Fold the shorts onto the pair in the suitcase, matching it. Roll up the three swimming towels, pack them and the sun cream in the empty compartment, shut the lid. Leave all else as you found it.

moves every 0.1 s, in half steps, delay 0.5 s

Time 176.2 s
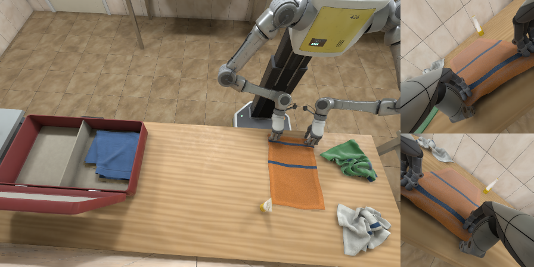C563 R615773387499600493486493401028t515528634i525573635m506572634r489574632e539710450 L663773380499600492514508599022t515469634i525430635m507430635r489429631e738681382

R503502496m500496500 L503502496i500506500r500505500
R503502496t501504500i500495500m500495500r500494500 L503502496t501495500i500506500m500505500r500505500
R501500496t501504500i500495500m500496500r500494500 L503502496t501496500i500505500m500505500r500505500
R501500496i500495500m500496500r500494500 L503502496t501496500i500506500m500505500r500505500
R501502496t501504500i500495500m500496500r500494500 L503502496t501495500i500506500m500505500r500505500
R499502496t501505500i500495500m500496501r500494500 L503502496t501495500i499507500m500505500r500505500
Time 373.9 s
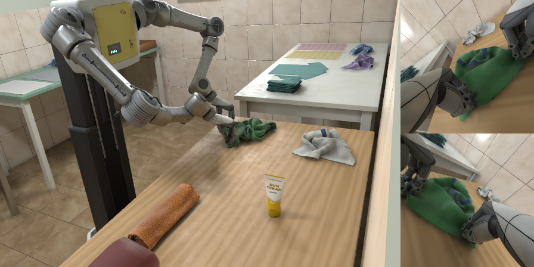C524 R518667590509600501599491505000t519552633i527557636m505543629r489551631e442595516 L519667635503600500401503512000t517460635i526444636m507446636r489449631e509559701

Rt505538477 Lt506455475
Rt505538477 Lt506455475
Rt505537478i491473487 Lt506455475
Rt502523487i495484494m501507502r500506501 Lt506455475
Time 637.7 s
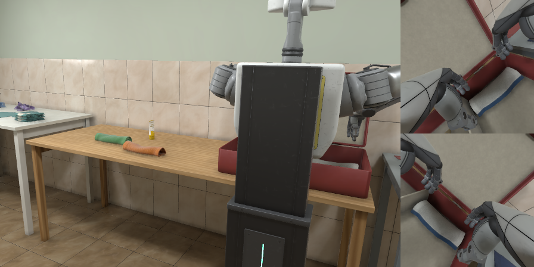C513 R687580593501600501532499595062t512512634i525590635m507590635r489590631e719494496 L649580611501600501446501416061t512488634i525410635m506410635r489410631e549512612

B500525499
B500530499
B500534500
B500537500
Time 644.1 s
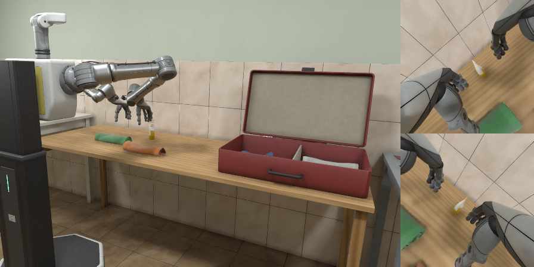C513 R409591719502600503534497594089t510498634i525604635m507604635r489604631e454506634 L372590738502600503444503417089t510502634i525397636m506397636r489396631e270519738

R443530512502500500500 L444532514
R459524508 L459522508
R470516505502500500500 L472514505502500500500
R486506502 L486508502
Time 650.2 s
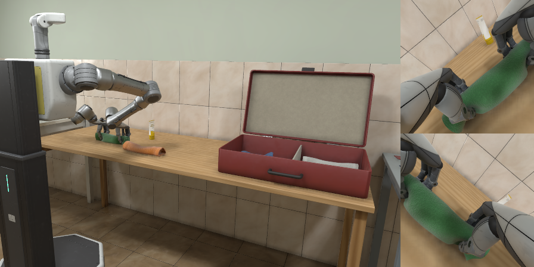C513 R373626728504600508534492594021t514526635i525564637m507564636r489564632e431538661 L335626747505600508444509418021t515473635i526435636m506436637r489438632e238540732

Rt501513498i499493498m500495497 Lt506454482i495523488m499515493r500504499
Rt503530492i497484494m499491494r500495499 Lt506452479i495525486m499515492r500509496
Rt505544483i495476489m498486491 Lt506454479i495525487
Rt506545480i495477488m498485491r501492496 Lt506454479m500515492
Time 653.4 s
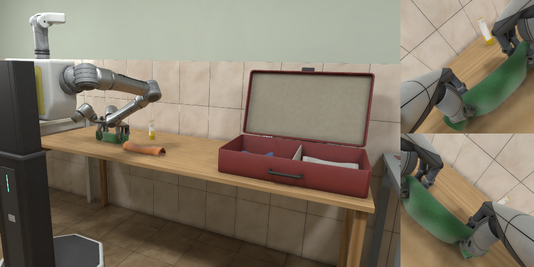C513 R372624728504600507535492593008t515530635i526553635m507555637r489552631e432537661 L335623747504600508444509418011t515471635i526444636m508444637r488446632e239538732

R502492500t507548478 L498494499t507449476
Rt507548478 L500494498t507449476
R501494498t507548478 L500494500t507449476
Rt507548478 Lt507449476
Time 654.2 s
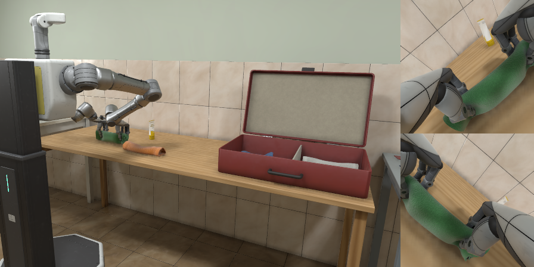C513 R372622728504600507535492593008t515530635i526553635m507555637r489552631e432536661 L335622747504600508444509418011t515471635i526444636m508444637r488446632e238538733

R501486498t507548478 L500486500t507449476
R501474498502500500500t507548478 L500474500t507449476
R504460499t507548478e505470503 L502460500502500500500t507449476e499472504
R506450499t507548478e507460502 L502448500t507449476e500464506
R507438496501498498500t507548477e512454497 L503436497502500500500t507449476e500460506
R509428494t507548477e515450492 L507428496501500498500t507449476e500456506
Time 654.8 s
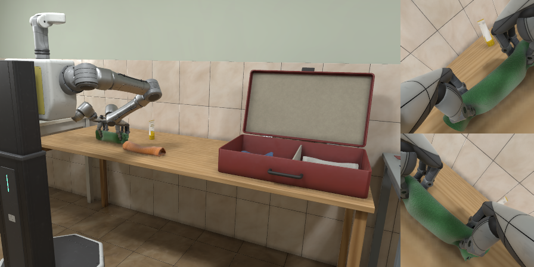C513 R372621728504600507535492593008t515530635i526553635m507555637r489552631e432535661 L335621747504600508444508418011t515471635i526444636m508444637r488446632e238537733

R516422490502498500500t507548477e521444486 L512422491t507449476e503452505
R521424484502498500500t507548478e526444479 L519424485502500500500t507449476e514458507
R528426480502498500500t507548478e529444470 L526424479t507449476e525458508
R535428477t507548477e532444463 L532426473502500500500t507449476e532458511
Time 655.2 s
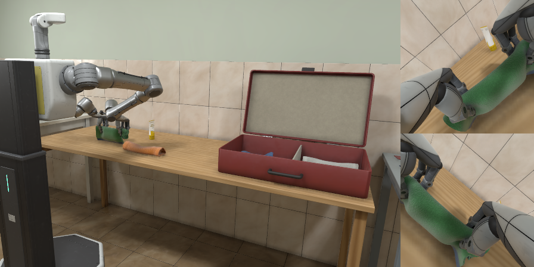C513 R373614728504600508535491593008t515530635i526553635m507555637r489552631e433530661 L336614747504600508444509418011t515471635i526444636m508444637r488446632e238532733

R540430471501498498500t507548477e534446456 L536430470t507449476e537462507
R543434468t507548477e535450450 L539436467502500500500t507449476e547466507
R543444468500498500500t507548477e534454446 L541444467t507449476
R545452468t507548477 L543450466502498500500t507449476
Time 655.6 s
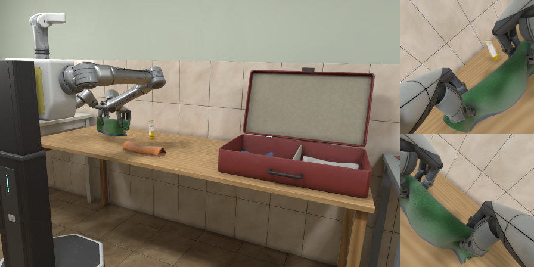C513 R376597726505599510534489593008t515530635i526553635m507555637r489552631e438518658 L339597745505599510445511417011t515471635i526444636m508444637r488446632e238523735

R549456467502498500500t507548477 L547456465t507449476
R553460466501496498500t507548477 L551460464t507449476
R559464464t507548477 L556464461502500500500t507449477
R560468462502498500500t507548477e529472420 L558466460t507449477e576480499
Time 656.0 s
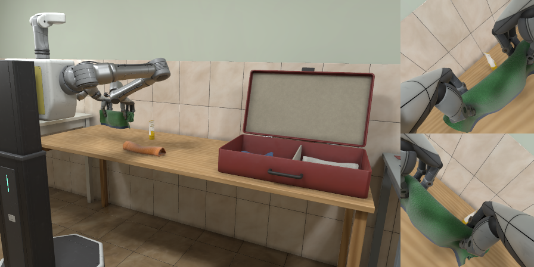C513 R385583720505599511534488593008t515530635i526553636m507555637r489552631e445507649 L348583739506599511445512417011t515471635i526444636m508444637r488445633e246514736

R557474463t507548477 L553472464502498500500t507449477r501509496
R548480469t507548477 L543480468t507449477
R535486477t507548477 L533488477t507449476
R525492483500498498500t507548477 L523492484t507449476
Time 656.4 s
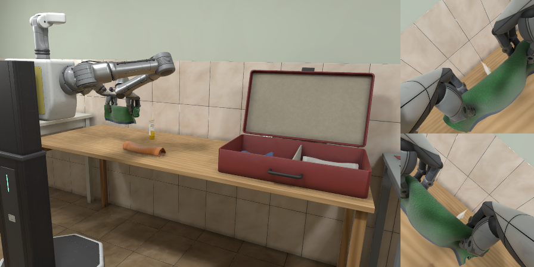C513 R396574714506599512532487594008t515530635i526553636m507555637r489552631e452500635 L359574732506599511446513417011t515471635i526444636m508444638r488445633e258510738

R512496491t507548477 L510494491t507449476
R503496497t507548477 Lt507449476
Rt507548477 Lt507449476
Rt507548477 Lt507449476
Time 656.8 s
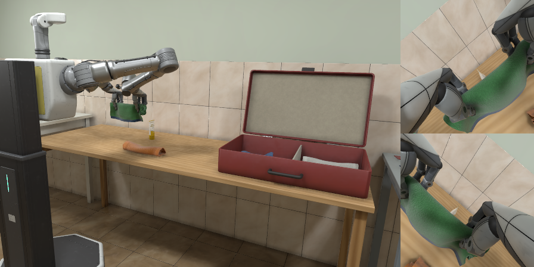C513 R408569707506599513532486594008t515530635i526553636m507555637r489552631e458495619 L370569724506599512447513416011t515471635i526444636m508443638r488445633e273507737

Rt507548477 Lt507449476
Rt507548477 Lt507449476
Rt507548477 Lt507449476
Rt507548477 Lt507449476 B500498500
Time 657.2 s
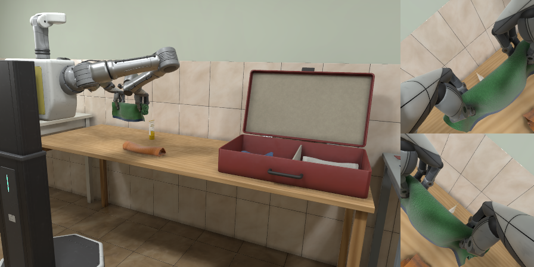C513 R410569705506599512532486594008t515530635i526553636m507555637r489552631e459494614 L373569723506599512447513416011t515471635i526444636m508443638r488445633e278506736

Rt507548477 Lt507449476 B500495500
Rt507548477 Lt507449476 B500491500
Rt507548477 Lt507449476 B500487500
Rt507548477 Lt507449476 B499483500
Rt507548477 Lt507449476 B499479500
Rt507548477 Lt507449476 B500476500
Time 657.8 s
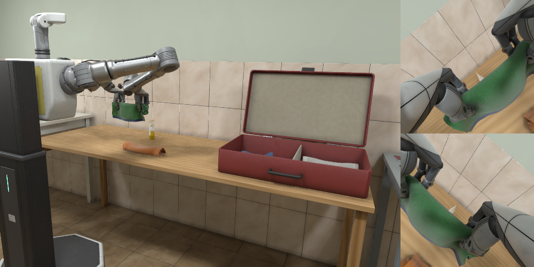C513 R410569705506599512532487594008t515530635i526553636m507555637r489552631e459494614 L373569723506599512447513416011t515471635i526444636m508443638r488445633e278506736

Rt507548477 Lt507449476 B500472499
Rt507548477 Lt507449476 B499468499
Rt507548477 Lt507449476 B499465500
Rt507548477 Lt507449476 B499462500
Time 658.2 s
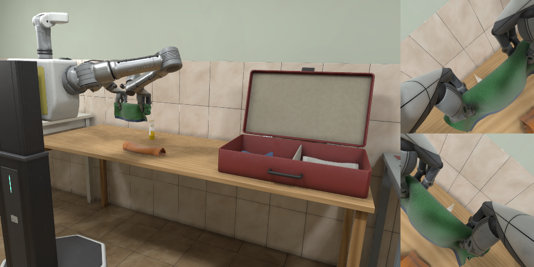C513 R415569703506599512532487594008t515530635i526553636m507555637r489552631e464494612 L377569721506599512447513416011t515471635i526444636m508443638r488445633e283506734

Rt507548477 Lt507449476 B499459499
Rt507548477 Lt507449476 B499456499
Rt507548477 Lt507449476 B499453500
Rt507548477 Lt507449476 B499450500
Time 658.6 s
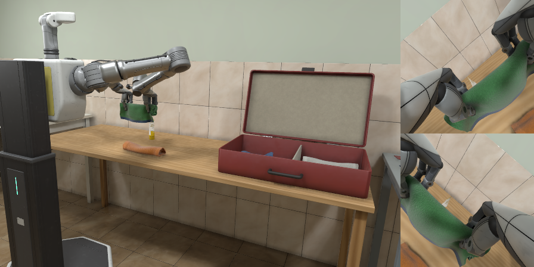C513 R426569697506599512532487594008t515530635i526553636m507555637r489552631e475494606 L389569715506599512447513416011t515471635i526444636m508443638r488445633e294506728

Rt507548477 Lt507449476 B499447499
Rt507548477 Lt507449476 B499444499
Rt507548477 Lt507449476 B499442499
Rt507548477 Lt507449476 B499440499
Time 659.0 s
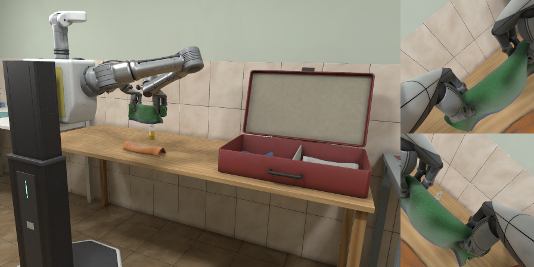C513 R442569689506599512532486594008t515530635i526553636m507555637r489552631e491494598 L405569707506599512447513416011t515471635i526444636m508443638r488445633e310506720

Rt507548477 Lt507449476 B499438499
Rt507548477 Lt507449476 B499436500
Rt507548477 Lt507449476 B499434500
Rt507548477 Lt507449476 B498433499
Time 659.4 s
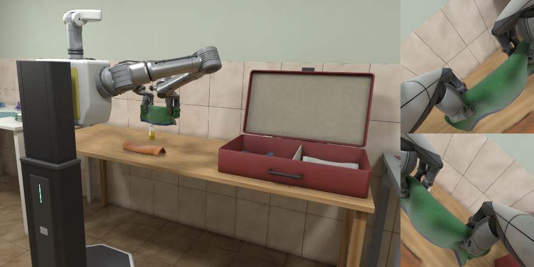C513 R463569678506599512532487594008t515530635i526553636m507555637r489552631e512494587 L426569696506599512447513416011t515471635i526444636m508443638r488445633e331506710

Rt507548477 Lt507449476 B498432499
Rt507548477 Lt507449476 B499430499
Rt507548477 Lt507449476 B499429499
Rt507548477 Lt507449476 B498429499
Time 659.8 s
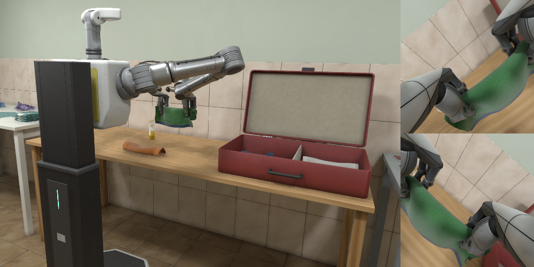C513 R488569665506599512532487594008t515530635i526553636m507555637r489552631e537494574 L451569684506599512447513417011t515471635i526444636m508443638r488445633e356506698

Rt507548477 Lt507449476 B498429499
Rt507548477 Lt507449476 B499429499
Rt507548477 Lt507449476 B499429499
Rt507548477 Lt507449476 B498428499
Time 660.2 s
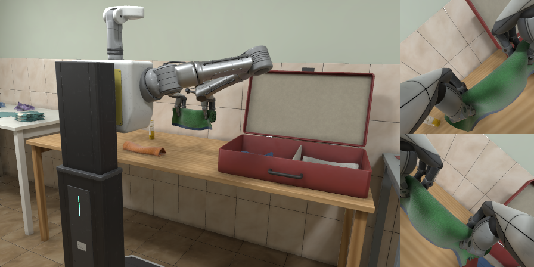C513 R515569651506599512532486594008t515530635i526553636m507555637r489552631e564494560 L478569670506599512446513417011t515471635i526444636m508443638r488445633e383506684

Rt507548477 Lt507449476 B498428499
Rt507548477 Lt507449476 B499429499
Rt507548477 Lt507449476 B499430500
Rt507548477 Lt507449476 B499431500
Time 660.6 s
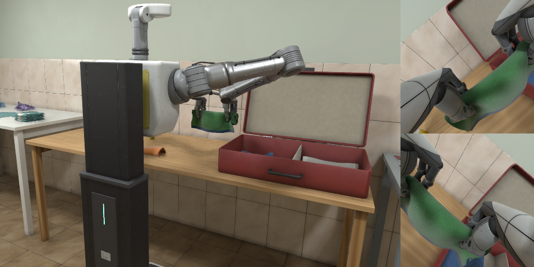C513 R544569636506599512533486594008t515530635i526553636m507555637r489552631e592494545 L507569655506599512446513417011t515471635i526444636m508443638r488445633e412506669

Rt507548477 Lt507449476 B498433499
Rt507548477 Lt507449476 B498434499
Rt507548477 Lt507449476 B499435499
Rt507548477 Lt507449476 B499437499
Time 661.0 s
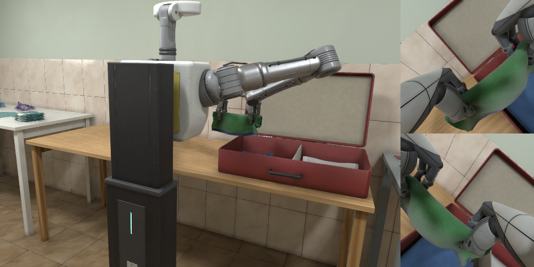C513 R573569621506599512533486593008t515530635i526553636m507555637r489552631e620494530 L535569640506599512446513417011t515471635i526444636m508443638r488445633e441506655

Rt507548477 Lt507449476 B499439499
Rt507548477 Lt507449476 B499441500
Rt507548477 Lt507449476 B499443499
Rt507548477 Lt507449476 B498446499
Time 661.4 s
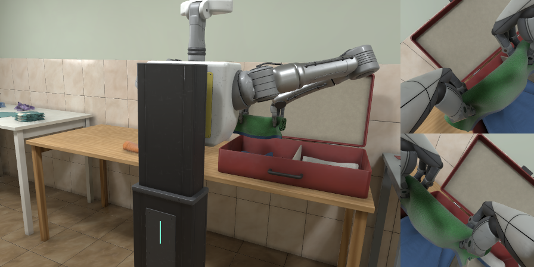C513 R596569609506599512533487593008t515530635i526553636m507555637r489552631e647494516 L559569628506599512446513417011t515471635i526444636m508443638r488445633e467506641

Rt507548477 Lt507449476 B499448499
Rt507548477 Lt507449476 B499451500
Rt507548477 Lt507449476 B499454500
Rt507548477 Lt507449476 B499457499
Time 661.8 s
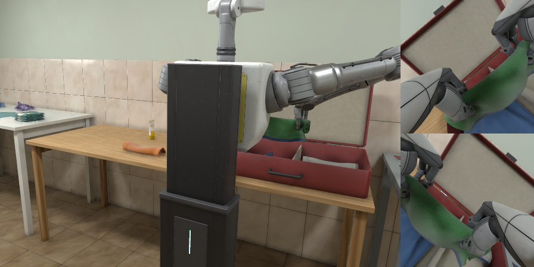C513 R624569595506599512533487593008t515530635i526553636m507555637r489552631e671494503 L587569613506599512446513417011t515471635i526444636m508443638r488445633e492506629

Rt507548477 Lt507449476 B499460499
Rt507548477 Lt507449476 B499463500
Rt507548477 Lt507449476 B500467500
Rt507548477 Lt507449476 B500470500
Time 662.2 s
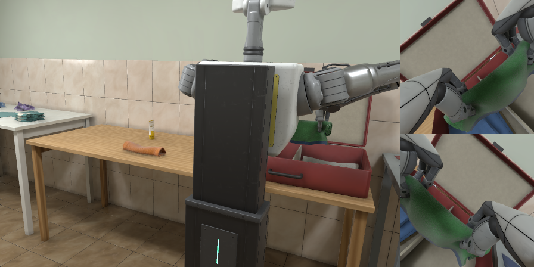C513 R645569583506599512534486593008t515530635i526553636m507555637r489552631e692494492 L607569602506599512445513417011t515471635i526444636m508443638r488445633e513506618

Rt507548477 Lt507449476 B499474500
Rt507548477 Lt507449476 B499477500
Rt507548477 Lt507449476 B500481499
Rt507548477 Lt507449476 B500485499
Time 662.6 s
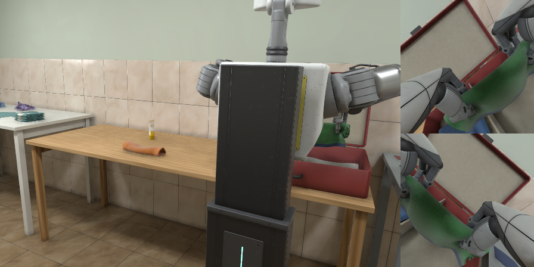C513 R659569576506599512534487593008t515530635i526553636m507555637r489552631e708494483 L622569595506599512445513417011t515471635i526444636m508443638r488445633e529506609

Rt507548477 Lt507449476 B500489500
Rt507548477 Lt507449476 B500492500
Rt507548477 Lt507449476
Rt507548477 Lt507449476
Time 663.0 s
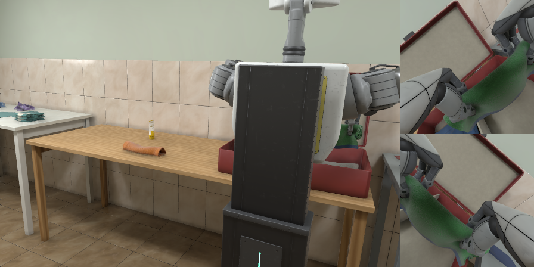C513 R671569569506599512534487593008t515530635i526553636m507555637r489552631e718494478 L634569588506599512445513417011t515471635i526444636m508443638r488445633e539506604

Rt507548477 Lt507449476
Rt507548477 Lt507449476
Rt507548477 Lt507449476
Rt507548477 Lt507449476
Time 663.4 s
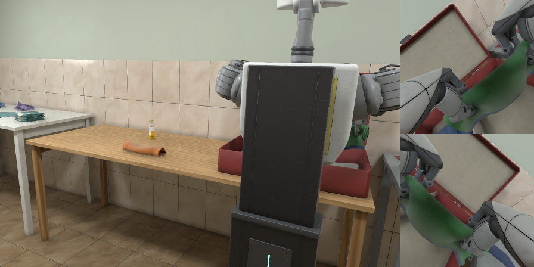C513 R676569567506599512534487593008t515530635i526553636m507555637r489552631e723494475 L639569586506599512445513417011t515471635i526444636m508443638r488445633e544506601

Rt507548477 Lt507449476
Rt507548477 Lt507449476
Rt507548477 Lt507449476
Rt507548477 Lt507449476
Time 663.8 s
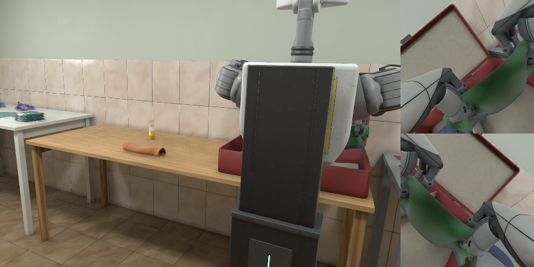C513 R676569567506599512534486593008t515530635i526553636m507555637r489552631e723494475 L639569586506599512445513417011t515471635i526444636m508443638r488445633e544506601

R498498499500500500500t507548477 L498498499t507449476
R499500502t507548477 L499500502t507449476
R502500510t507548477 L501502510t507449476
R505504519502498500500t507548477 L503504520502500500500t507449476
R506506525t507548477 L504506526t507449476
R510510532503498497500t507548477 L508510533503500497500t507449476
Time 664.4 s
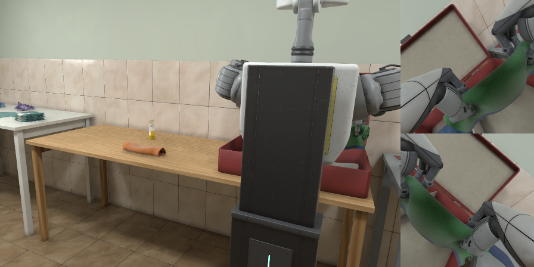C513 R676569567506599512534487593008t515530635i526553636m507555637r489552631e723494475 L639569586506599512445513417011t515471635i526444636m508443638r488445633e545506601

R512514540505498497500t507548477 L510516539t507449476
R515518542t507548477 L510520541503500497500t507449476e498518500
R514520540504498499500t507548477 L510520541505500497500t507449476e500518500
R514520538505498497500t507548477 L512520540505500497500t507449476e499518502
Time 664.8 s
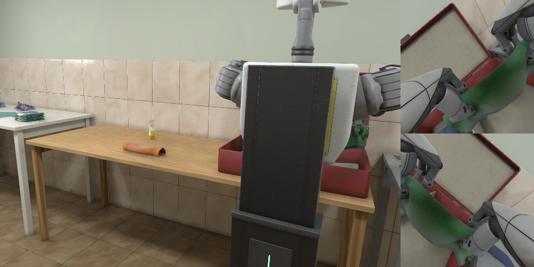C513 R677569569506599512534486593008t515530635i526553636m507555637r489552631e723495476 L640569588506599513445514417011t515471635i526444636m508443638r488445633e545507601

R514520538505498497500t507548477 L510522539505500497500t507449476e502522500
R513524534506498499500t507548477 L509526535t507449476
R512526532506498499500t507548477 L510528532503500497500t507450476
R514526531505498497500t507548477e495524522 L512528530505500497500t507450476
